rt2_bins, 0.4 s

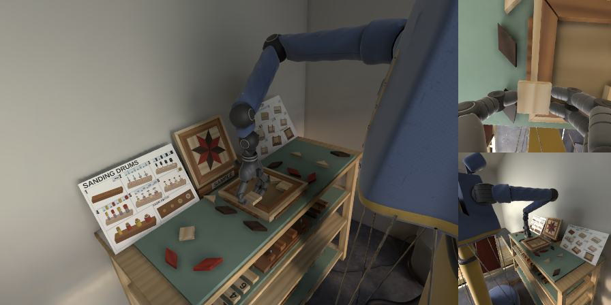R 567 -37 90, 1 1 -100, -25 -97 -1, 53, tips 0 -40 166, 15 36 164, -15 36 164. Camera 132 752 773, 49 -74 -46, -86 -51 -10

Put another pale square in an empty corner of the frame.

0 105 68 114 128 128 128 191 128 128 128 128 128 128 128 128 128
